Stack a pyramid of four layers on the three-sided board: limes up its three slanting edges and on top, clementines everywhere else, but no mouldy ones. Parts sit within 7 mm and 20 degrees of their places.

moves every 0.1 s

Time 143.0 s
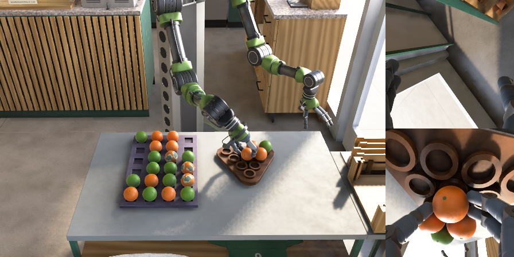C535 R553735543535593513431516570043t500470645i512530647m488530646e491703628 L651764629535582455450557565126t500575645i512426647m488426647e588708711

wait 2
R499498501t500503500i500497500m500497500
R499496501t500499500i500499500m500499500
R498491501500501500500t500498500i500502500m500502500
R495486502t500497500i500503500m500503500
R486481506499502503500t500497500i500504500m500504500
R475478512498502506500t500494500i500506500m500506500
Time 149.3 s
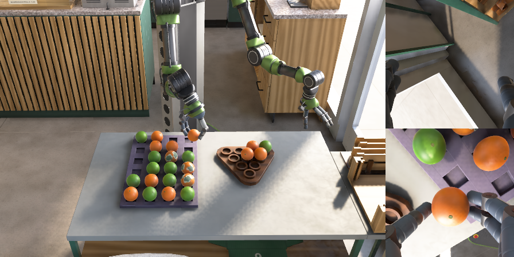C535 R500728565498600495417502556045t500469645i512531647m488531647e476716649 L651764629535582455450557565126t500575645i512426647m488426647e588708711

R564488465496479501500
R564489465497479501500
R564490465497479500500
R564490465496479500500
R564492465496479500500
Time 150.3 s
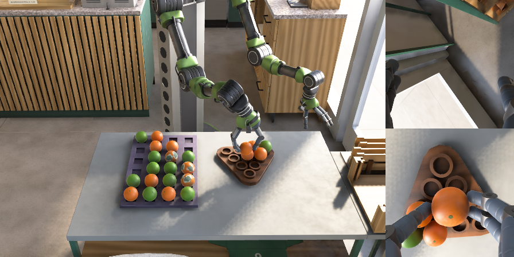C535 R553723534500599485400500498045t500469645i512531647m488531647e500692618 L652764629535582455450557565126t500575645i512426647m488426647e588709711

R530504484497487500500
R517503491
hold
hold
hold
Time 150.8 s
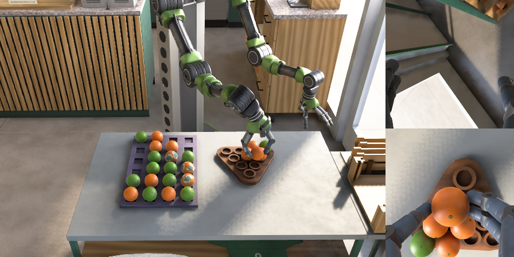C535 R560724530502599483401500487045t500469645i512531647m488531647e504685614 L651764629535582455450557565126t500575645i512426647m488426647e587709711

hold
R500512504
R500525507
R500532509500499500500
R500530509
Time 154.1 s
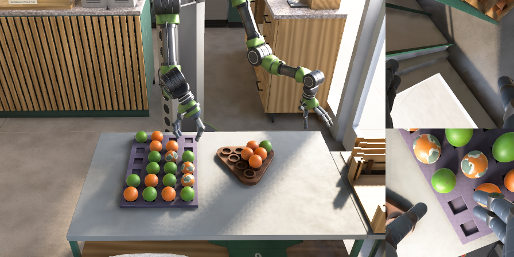C535 R492722553494598483408501540061t500461645i512539647m488539647e474713642 L651764629535582455450557565126t500575645i512426647m488426647e588708711

R433505520500514501500
R436506520500513501500
R441507518500513500500
R451508516500512500500
R461508512500510500500
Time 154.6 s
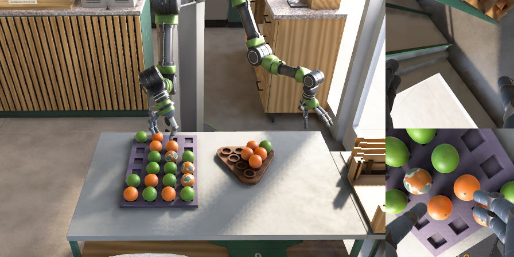C535 R467725561491598485417501556061t500461645i512539647m488539647e467717651 L651764629535582455450557565126t500575645i512426647m488426647e588708711

R475506508
R487503505
hold
hold
hold
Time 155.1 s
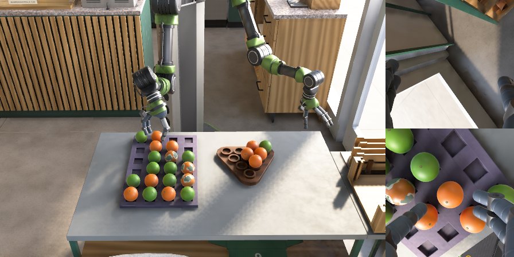C535 R461726563490598485420501560061t500461645i512539647m488539647e466717653 L651764629535582455450557565126t500575645i512426647m488426647e588708711

R500512500
R500524500501501501500
R500532500
R500531501
R500523501
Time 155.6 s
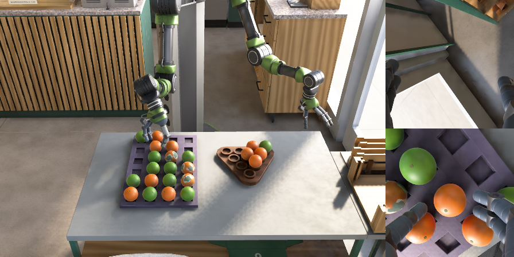C535 R461736562489599487421499561061t500461645i512539647m488539647e467718656 L651764629535582455450557565126t500575645i512426647m488426647e588708711

R500516501
hold
hold
hold
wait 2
Rt500505500i500495500m500495500
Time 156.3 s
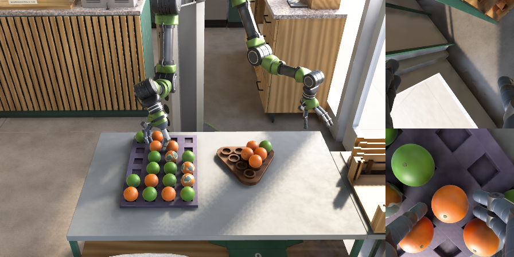C535 R461739562489599487421500561061t500461645i512539647m488539647e467719658 L651764629535582455450557565126t500575645i512426647m488426647e588708711

hold
Rt500505500i500495500m500495500
Rt500505500i500495500m500495500
Rt500505500i500495500m500495500
Rt500505500i500494500m500495500
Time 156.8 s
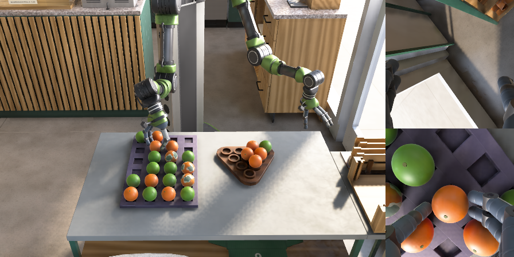C535 R461739562489599487421500561048t500467645i512532647m488532647e467719658 L651764629535582455450557565126t500575645i512426647m488426647e588708711

Rt500499500i500494500m500495500
Rt500501500i500499500m500499500
Rt500505499i500497499m500497499
Rt500509498i500496498m500496499
R501494500
R504485500500500499500i500494499m500495499
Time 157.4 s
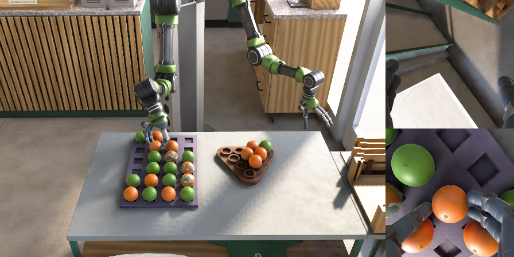C535 R461739562489599487421500561044t500469645i512530646m488530647e467719658 L651764629535582455450557565126t500575645i512426647m488426647e588708711

R509473497501501498500
R516463495502502496500t500506499
R527458491503503494500
R541458486503503493500
R552465482503503492500
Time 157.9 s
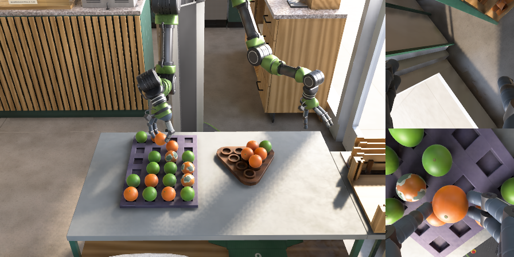C535 R467727560493599489422502563043t500470645i512530647m488530646e467716649 L651764629535582455450557565126t500575645i512426647m488426647e588708711

R560473479503503492500
R564481478502504492500
R567488477502504492500
R568493477502503493500
R568496476503503493500
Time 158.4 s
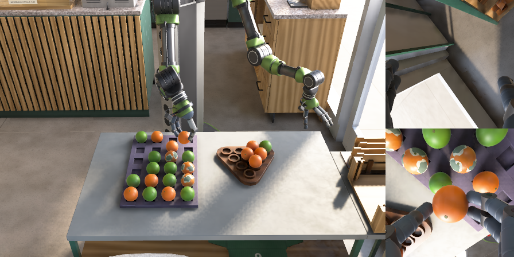C535 R494719550504600493426508567043t500470645i512530647m488530646e474711638 L651764629535582455450557565126t500575645i512426647m488426647e588708711

R568498476502503492500
R568500476502504492500
R568502477502504492500
R568503477502503492500
R566504478502503492500
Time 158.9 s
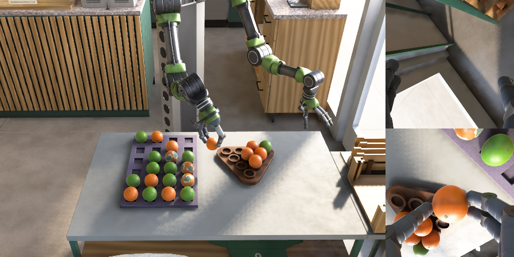C535 R521719540514599497430512571043t500470645i512530647m488530646e483705629 L651764629535582455450557565126t500575645i512426647m488426647e588708711

R562505479502503492500
R554507481502503493500
R545508485502503494500
R532507489501502495500
hold
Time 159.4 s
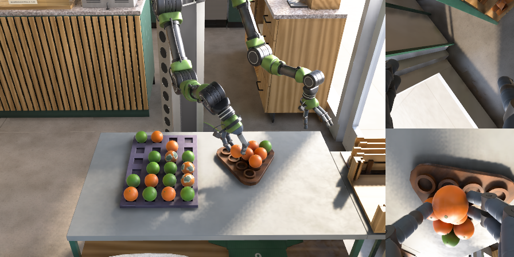C535 R542722532522597500434515574043t500470645i512530647m488530646e491699623 L652764629535582455450557565126t500575645i512426647m488426647e588709711

R508501498
hold
hold
hold
R502512502
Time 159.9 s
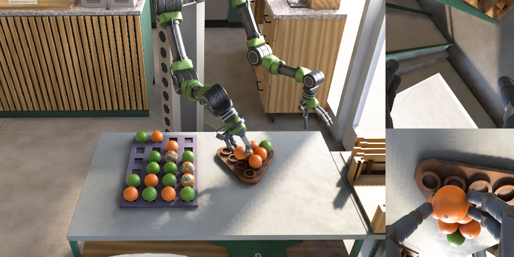C535 R544723531524597499435517574043t500470645i512530647m488530646e492698622 L651764629535582455450557565126t500575645i512426647m488426647e588709711

R505524503
R506531504500501500500
R506530505499501499500
R504522504
R502515503
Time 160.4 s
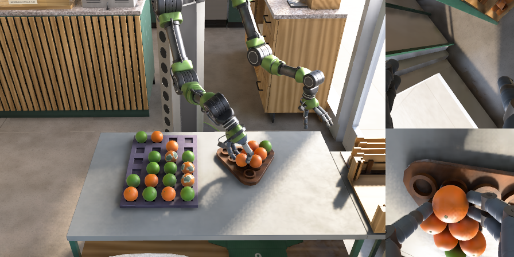C535 R546734532525597499435517574043t500470645i512530647m488530646e492701625 L651764629535582455450557565126t500575645i512426647m488426647e588709711

R501507502
hold
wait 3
R500498501t500503500i500497500m500497500
R499496501t500501500i500499500m500499500
R497492502t500498500i500502500m500502500
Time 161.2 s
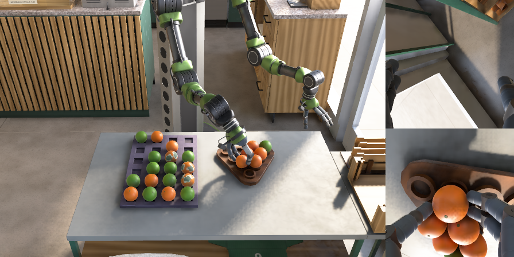C535 R547735532525597498435518574044t500469645i512530647m488530647e491701626 L651764629535582455450557565126t500575645i512426647m488426647e588708711

R493488503500501501500t500497500i500503500m500503500
R486482505501501503500t500496500i500504500m500504500
R476477507501502505500t500494500i500507500m500506500
R463476510501502507500m500506500
R450478513501502508500t500496500m500504500
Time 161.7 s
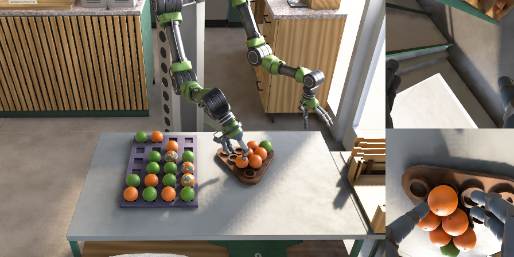C535 R540728534521598498436515575056t500463645i512537647m488536647e490702627 L652764629535582455450557565126t500575645i512426647m488426647e588708711

R441483515501502508500
R435488515501502508500
R433493516501502508500
R433497515501502508500
R436501515501502509500
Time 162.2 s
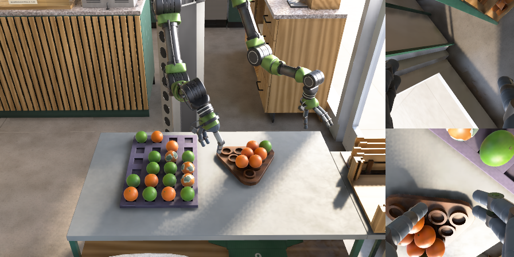C535 R515724540510599499437507577060t500461645i512538647m488538647e482707631 L651764629535582455450557565126t500575645i512426647m488426647e588708711

R441504514501502508500
R450506513501502508500
R460507510501502506500
R474505507
hold
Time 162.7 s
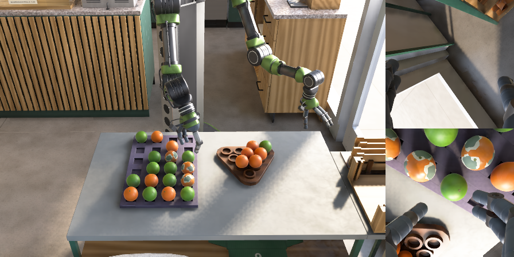C535 R497726544501600500439501579060t500461645i512538647m488538647e476710635 L651764629535582455450557565126t500575645i512426647m488426647e588708711

hold
R499500502500500501500
R500499501
hold
R500501501
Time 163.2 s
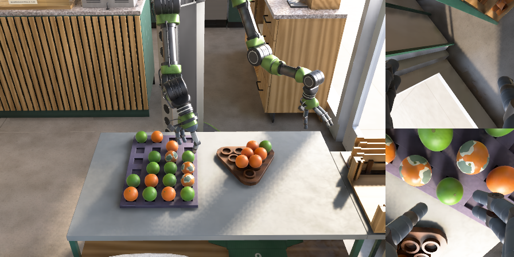C535 R495727545500600500439500579060t500461645i512538647m488538647e476710635 L651764629535582455450557565126t500575645i512426647m488426647e588708711

R500513501
R500525501
R500532501
R500532500
R500525501500499500500
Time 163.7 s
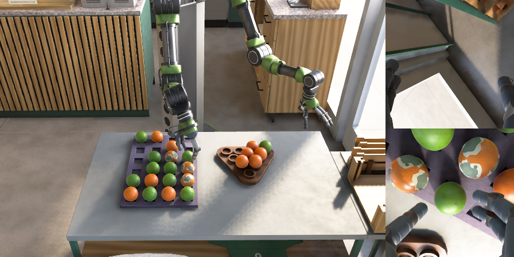C535 R495736544500600500439500579060t500461645i512538647m488538647e475711638 L651764629535582455450557565126t500575645i512426647m488426647e588708711

R500517501
hold
hold
R500501501
hold
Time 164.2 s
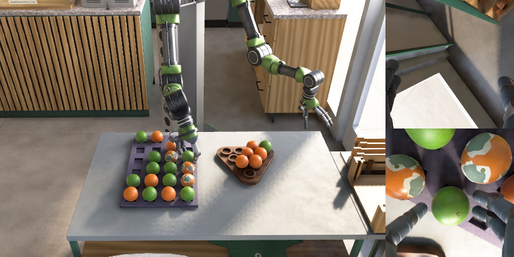C535 R495740544500600500438500579060t500461645i512538647m488538647e475712640 L651764629535582455450557565126t500575645i512426647m488426647e588708711

hold
hold
Rt500504501i500496500m500496500
Rt500505501i500495500m500495500
Rt500505500i500495500m500495500
Rt500505500i500495500m500495500
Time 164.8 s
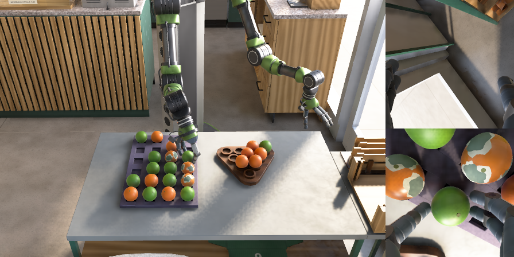C535 R495740544500600500438500579052t500465646i512535647m488534647e475712640 L651764629535582455450557565126t500575645i512426647m488426647e588708711

Rt500506500i500495500m500495500
Rt500505500i500494500m500495500
Rt500501500i500498500m500499500
Rt500504499i500496499m500497499
R500497501t500507498i500495499m500495499
R502491500499499500500
R506483499499496500500t500508498i500494499m500494499
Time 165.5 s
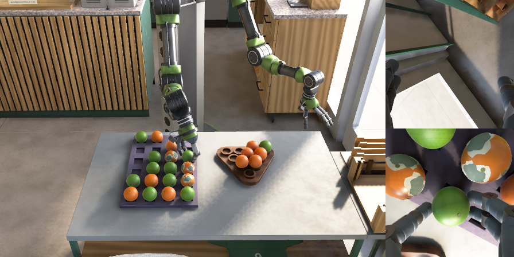C535 R495739544500600500438500578045t500469645i512531647m488531647e475712640 L651764629535582455450557565126t500575645i512426647m488426647e588708711

R515476495498490501500
R524472491497484501500
R535473487496479502500
R543475484496477501500
R548478481496476501500
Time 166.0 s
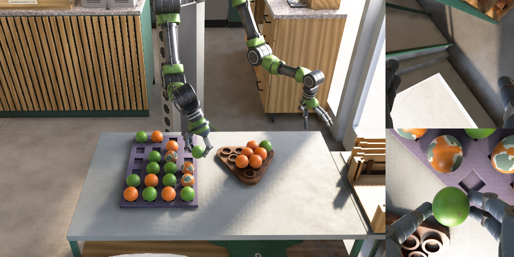C535 R506730539498600496421501561045t500469645i512531647m488531647e479708633 L651764629535582455450557565126t500575645i512426647m488426647e588708711

R551481480496476501500
R552484480496476501500
R553486479496476501500
R554487479496476501500
R553488479495476501500
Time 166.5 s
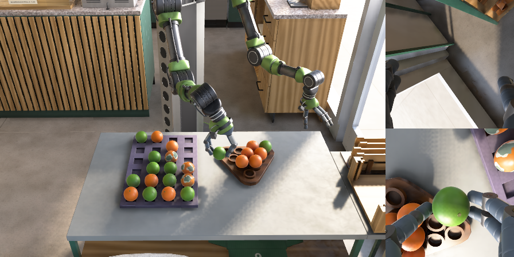C535 R527724530499600490405502532045t500469645i512531647m488531647e487699621 L651764629535582455450557565126t500575645i512426647m488426647e588708711

R553490479495476501500
R553492480495476501500
R551495480496476501500
R547498482496476501500
R540501485496478501500
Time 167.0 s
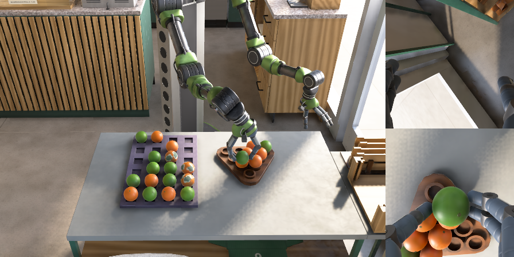C535 R546723522500599485400501503045t500469645i512531647m488531647e498684611 L651764629535582455450557565126t500575645i512426647m488426647e588709711

R531503489497482501500
R520503494498488500500
hold
hold
R501498501
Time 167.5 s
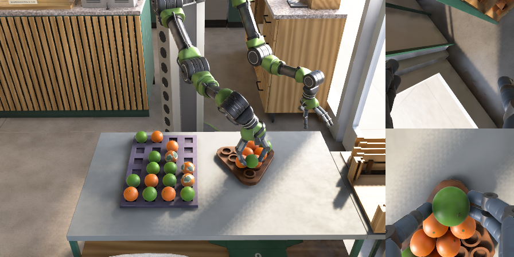C535 R554724519502598483401500486045t500469645i512531647m488531647e502676606 L651764629535582455450557565126t500575645i512426647m488426647e587709711

R500498501499500500500
hold
hold
R500512504
R500524507
R499532508
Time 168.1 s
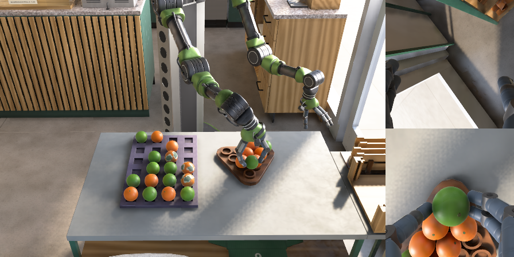C535 R554727519502598482401500486045t500469645i512531647m488531647e502677607 L651764629535582455450557565126t500575645i512426647m488426647e587709711

R499530508
R499522507
R500514505500500500500
hold
hold
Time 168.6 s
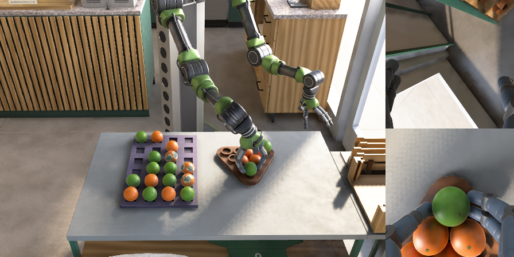C535 R554736521502598482401500486045t500469645i512531647m488531647e501680609 L651764629535582455450557565126t500575645i512426647m488426647e588709711

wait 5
R499498502
hold
hold
hold
R500498502t500504499i500495499m500495499
R499496502t500501500i500498500m500498500
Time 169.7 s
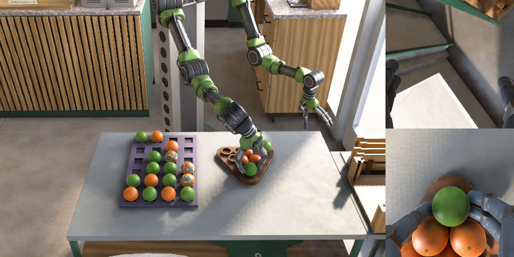C535 R554736521502598483401500486045t500469645i512531647m488531647e501680609 L651764629535582455450557565126t500575645i512426647m488426647e588709711

R498492503t500499500i500501500m500501500
R496486504500501500500t500498500i500503500m500503500
R491477507499502500500t500497500i500504500m500504500
R484470512498504500500t500496500i500505500m500505500
R471467519497505500500t500494500i500506500m500506500
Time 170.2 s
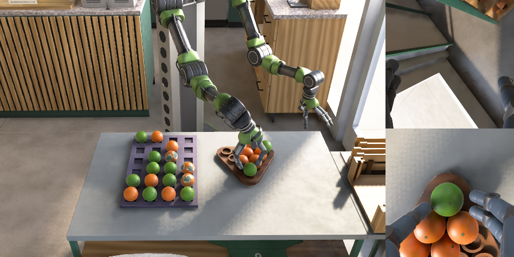C535 R552730523502598482401500488052t500466645i512535647m488534647e500684611 L652764629535582455450557565126t500575645i512426647m488426647e588709711

R459468525497505500500i500504500
R448475530497505500500t500496500
R441482533497505500500m500501500
R437490535497506500500
R436495535497506501500
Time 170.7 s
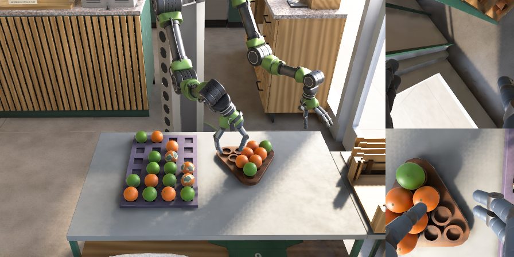C535 R533721534501597477400500495061t500460645i512539647m488539647e490699622 L651764629535582455450557565126t500575645i512426647m488426647e588709711

R435499535497506501500
R435502535497506501500i500500499
R435504535497505500500
R436505535497505500500
R436506535497505500500
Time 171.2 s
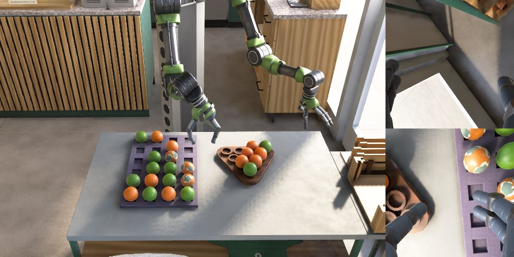C535 R507722547499596472400500503061t500460645i512538646m488539647e478711637 L651764629535582455450557565126t500575645i512426647m488426647e588708711

R437507534496506501500
R440508533496506501500
R445509531497505501500
R453509526497505500500
R462509521498504500500
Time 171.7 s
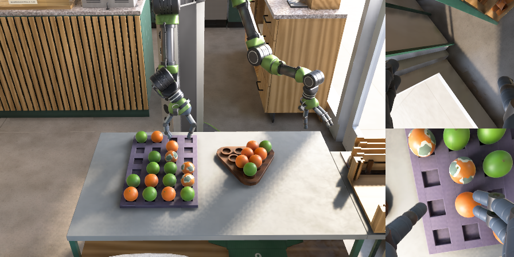C535 R484725559497594467401500510061t500460645i512538646m488539647e470717653 L651764629535582455450557565126t500575645i512426647m488426647e588708711

R476507514
hold
hold
hold
R499499501
hold
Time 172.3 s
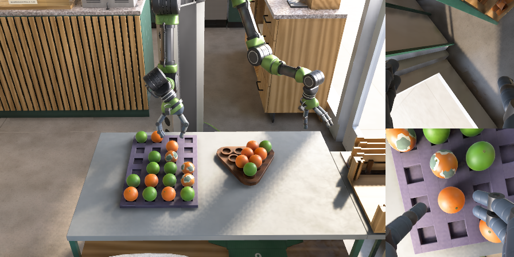C535 R478727563496594467401500512061t500460645i512538646m488539647e469719658 L651764629535582455450557565126t500575645i512426647m488426647e588708711

hold
hold
hold
R500499500
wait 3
R500513501
R500526500
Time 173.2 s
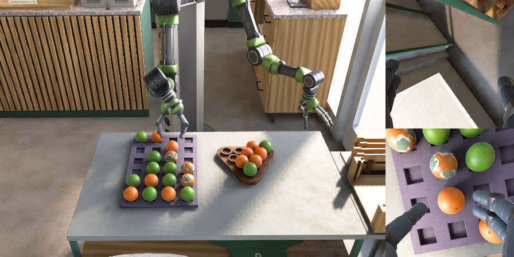C535 R478728562496594466401500512061t500460645i512538646m488539647e469719658 L651764629535582455450557565126t500575645i512426647m488426647e588708711

R500534501
R500532501499500500500
R500525501
R500516501
R500509501
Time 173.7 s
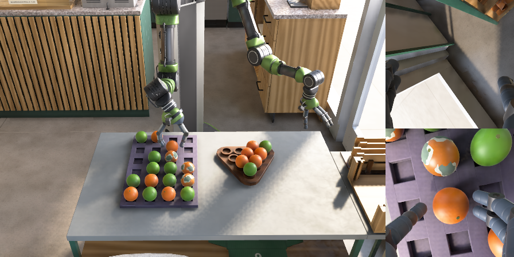C535 R478738562496594466401500512061t500460645i512538646m488539647e469720663 L651764629535582455450557565126t500575645i512426647m488426647e588708711

hold
hold
hold
hold
Rt500505500i500495500m500495500
hold
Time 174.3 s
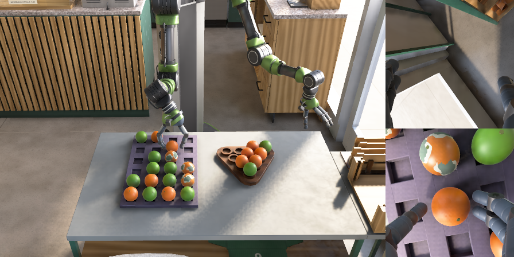C535 R478740562496594466401500512058t500462645i512537646m488537647e469720663 L651764629535582455450557565126t500575645i512426647m488426647e588708711

Rt500505500m500495500
Rt500505500i500495500m500495500
Rt500505500i500495500m500495500
Rt500505500m500495500
Rt500501500i500500501m500499500
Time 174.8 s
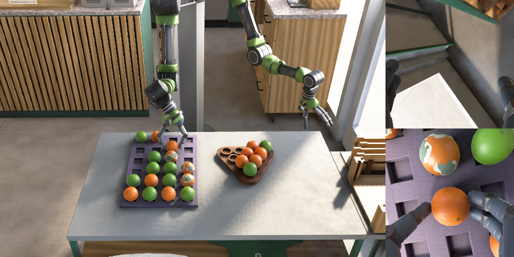C535 R478740562496594466401500512047t500468646i512532647m488532647e469720663 L651764629535582455450557565126t500575645i512426647m488426647e588708711

Rt500504499i500498500m500497499
Rt500507499i500495499m500495499
hold
R501495501t500507499i500494499m500494499
R504487501499498500500i500494499m500493499
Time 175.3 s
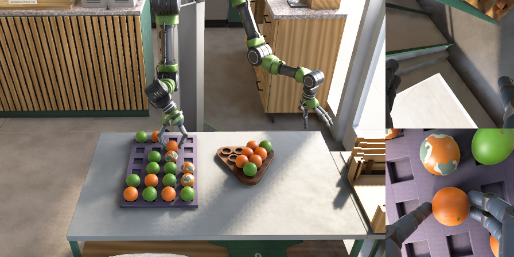C535 R478740562496594466401500512045t500469645i512531647m488531647e469720663 L651764629535582455450557565126t500575645i512426647m488426647e588708711

R511480500497493500500
R521475500494487500500
R532474500493481500500
R542474499491478500500
R550477499491476500500
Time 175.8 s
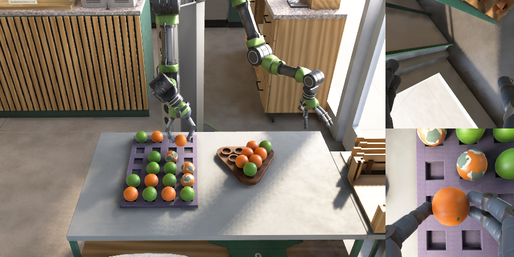C535 R487731562502591459400500495045t500469645i512531647m488531647e470719661 L651764629535582455450557565126t500575645i512426647m488426647e588708711

R554481498491476499500
R557484499491476499500
R557487498491476499500
R558488498491476499500
R558490498491476499500
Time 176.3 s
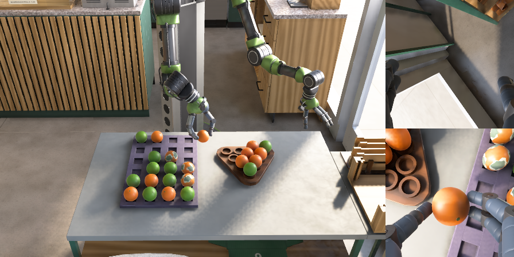C535 R512725560519585451408497460045t500469645i512531647m488531647e474718656 L651764629535582455450557565126t500575645i512426647m488426647e588708711

R558491498491476499500
R558492498491476499500
R557495498491476500500
R554498498490476500500
R548501499491477499500
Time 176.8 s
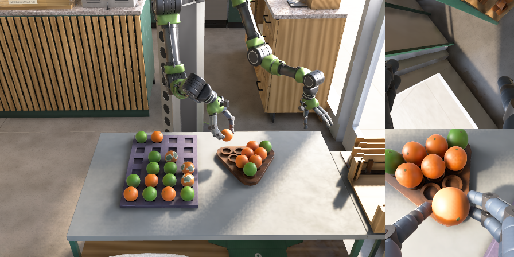C535 R533723558534579450424491435045t500469645i512531647m488531647e480716650 L651764629535582455450557565126t500575645i512426647m488426647e588708711

R539503499492480499500
R528504500494485499500
R516502500
hold
hold
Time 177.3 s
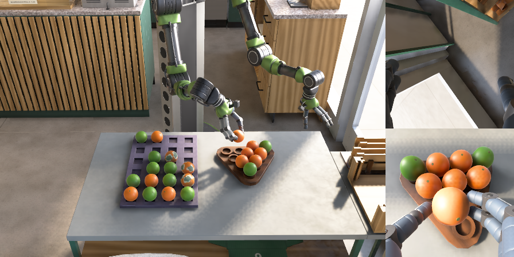C535 R544724558544575451438486423045t500469645i512531647m488531647e483714647 L652764629535582455450557565126t500575645i512426647m488426647e588708711

hold
hold
R502513500
R504525499
R505533499
R505531499
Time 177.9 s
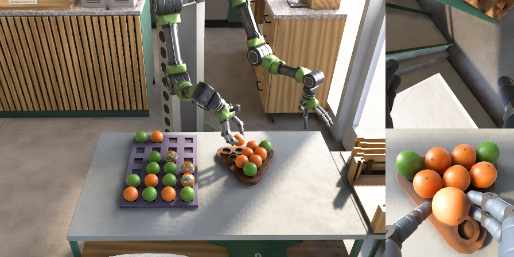C535 R545730557544575451438486423045t500469645i512531647m488531647e483715648 L651764629535582455450557565126t500575645i512426647m488426647e588708711

R504523499
R503514499500499500500
R501507500
hold
hold
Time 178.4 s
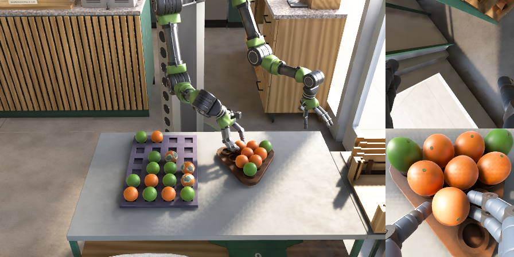C535 R546737557545575452439486422045t500469645i512531647m488531647e482715649 L652764629535582455450557565126t500575645i512426647m488426647e588708711

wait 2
R500498501t500503499i500497499m500497499
R499497502t500501500i500499500m500499500
R497493503500501500500t500498500i500502500m500502500
R494489505501502500500t500497500i500503500m500503500
R486483508502508501500t500496500i500504500m500504500
